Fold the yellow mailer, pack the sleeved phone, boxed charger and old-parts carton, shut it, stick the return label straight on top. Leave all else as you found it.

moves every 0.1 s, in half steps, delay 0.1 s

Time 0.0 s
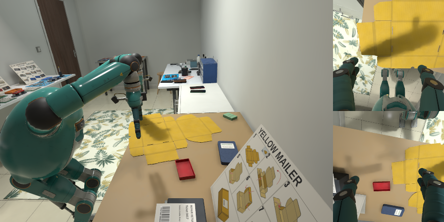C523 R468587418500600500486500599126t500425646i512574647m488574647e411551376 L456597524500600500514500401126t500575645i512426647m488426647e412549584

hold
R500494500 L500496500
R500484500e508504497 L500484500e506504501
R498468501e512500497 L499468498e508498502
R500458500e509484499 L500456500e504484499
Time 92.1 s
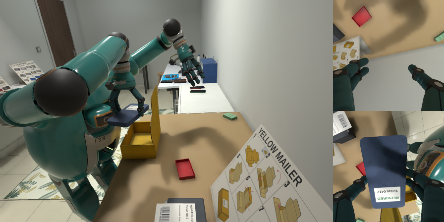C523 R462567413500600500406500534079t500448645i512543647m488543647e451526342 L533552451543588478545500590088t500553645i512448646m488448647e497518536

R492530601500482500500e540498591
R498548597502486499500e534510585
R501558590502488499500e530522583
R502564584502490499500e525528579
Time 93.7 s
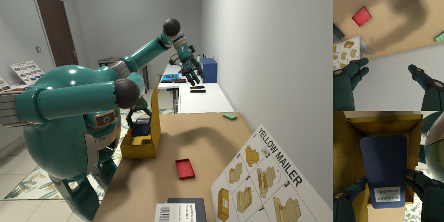C523 R462611467500600500400500506079t500448645i512543647m488543647e466545393 L532552451543588478545500589088t500553645i512448646m488448647e497518536

hold
R501498502
hold
R500498500
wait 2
R501540497
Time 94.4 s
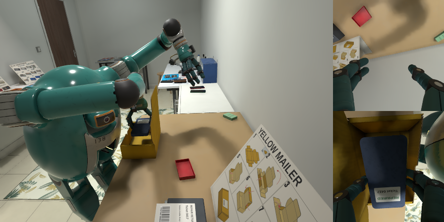C523 R462611467500600500400500506079t500448645i512543647m488543647e466545393 L532552451543588478545500590088t500553645i512448646m488448647e497518536

R499580496
R499590498e499542506
R500576500
R500558500
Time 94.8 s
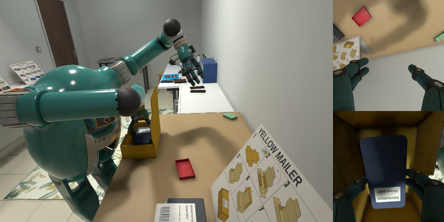C523 R462627467500600500400500506079t500448645i512543647m488543647e466552394 L533552451543588478545500590088t500553645i512448646m488448647e497518536

R499542498t500512501i500490499m500490499
R499520498t500504501i500497500m500497500
R500504500t500499500i500501500m500501500
Rt500498500i500502500m500502500
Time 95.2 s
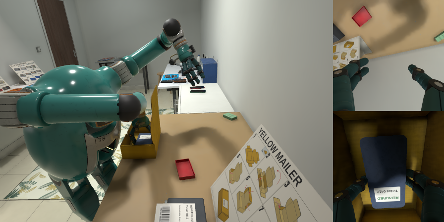C523 R462634466500600500400500506081t500446646i512544647m488544647e466557394 L533552451543588478545500590088t500553645i512448646m488448647e497518536

Rt500497500i500503500m500503500
Rt500496500i500504500m500504500
Rt500494500i500511500m500511500
Rt500498500
Rt500501500
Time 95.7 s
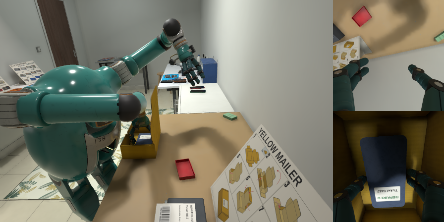C523 R462634466500600500400500506093t500441646i512551647m488551647e466557394 L532552451543588478545500589088t500553645i512448646m488448647e497518536

hold
hold
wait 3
R500456500
R500414500t500496500i500504500m500504500
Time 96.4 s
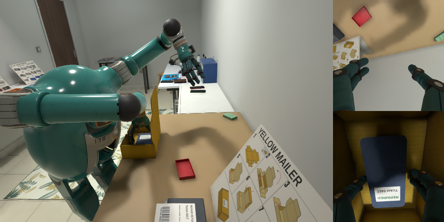C523 R462634466500600500400500506096t500443646i512556647m488556647e466557394 L532552451543588478545500589088t500553645i512448646m488448647e497518536

R498398497t500493500i500507500m500506500
R494406487500502500500t500494500
R482442454500510500500e504460455
R473480422500518500500
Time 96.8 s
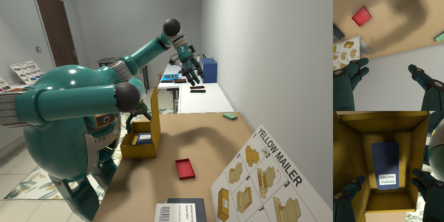C523 R462614465500600500400500507107t500437646i512561647m488561647e466547391 L532552451543588478545500589088t500553645i512448646m488448647e497518536

R478498404498520501500
R487502399498518501500
R497500397498514501500
R507496397500510500500
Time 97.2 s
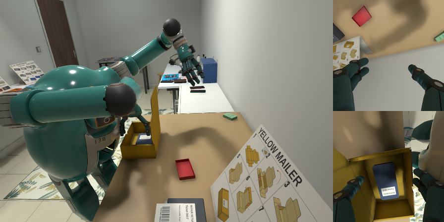C523 R457612446500600500402500520109t500436646i512562647m488562647e466544373 L532552451543588478545500589088t500553645i512448646m488448647e497519536

R513494399500508500500
R515494399498508501500
R518492400498506501500
R518490400498506501500
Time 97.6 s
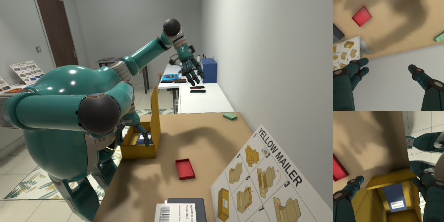C523 R459610423501600501404500527109t500436646i512562647m488562647e459543349 L532552451543588478545500589088t500553645i512448646m488448647e497519536

R518490400498508501500e437484410
R518492400500508500500
R521492400500506500500
R523494399498506501500
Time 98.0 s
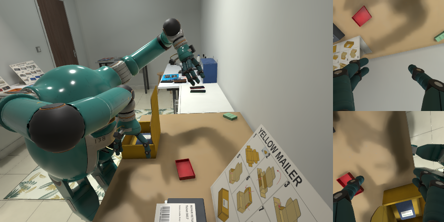C523 R463608401500600500405500532109t500436646i512562647m488562647e445541329 L532552451543587478545500589088t500553645i512448646m488448647e497518536

R525496400497506499500
R527498402500506500500
R529502402500506500500
R532504403499506498500
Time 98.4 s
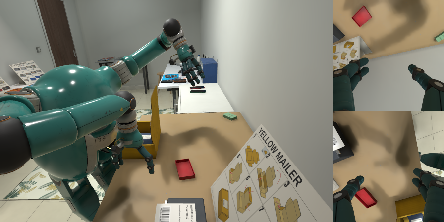C523 R468608379500600500407500537109t500436646i512562647m488562647e429540316 L532552451543588478545500589088t500553645i512448646m488448647e497518536

R535508403
R539510406498504501500e469498485
R540512407498506501500
R541512406
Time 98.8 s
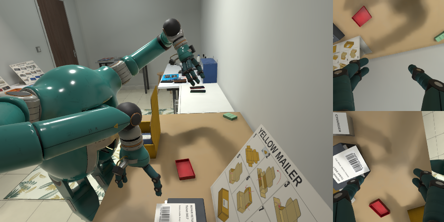C523 R475609358500600500408500540109t500436646i512562647m488562647e419541310 L532552451543588478545500589088t500553645i512448646m488448647e497518536

R541514406499504498500
R540512407499504498500
R540512407499504498500
R540514407499504498500
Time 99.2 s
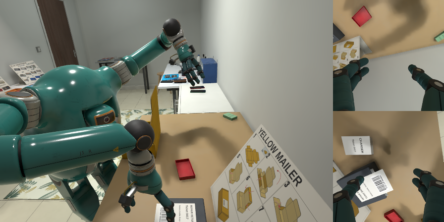C523 R484612337500600500410500543109t500436646i512562647m488562647e416543309 L532552451543588478545500589088t500553645i512448646m488448647e497518536

R540516407497506499500e516508506
R539518413
R531536434499502498500
R517556460500502500500
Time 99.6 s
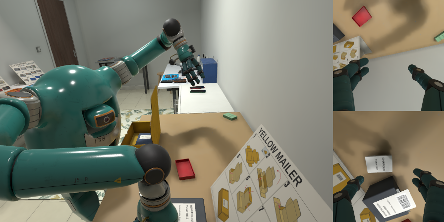C523 R492615316500600499411500546109t500436646i512562647m488562647e419546310 L532552451543588478545500590088t500553645i512448646m488448647e497518536

R505542482
R502514496
hold
hold
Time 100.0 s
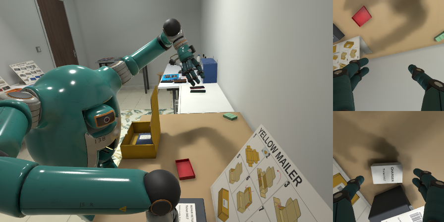C523 R494623311499600500411500547109t500436646i512562647m488562647e422550311 L533552451543588478545500589088t500553645i512448646m488448647e497518536

R504526507
R508550509
R507554507
R504540502
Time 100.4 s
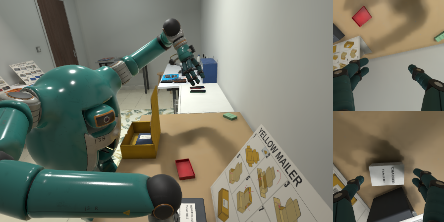C523 R495629312499600499411500547109t500436646i512562647m488562647e423553312 L532552451543588478545500590088t500553645i512448646m488448647e497518536

R501524502
hold
hold
Rt500505500i500497500m500497500
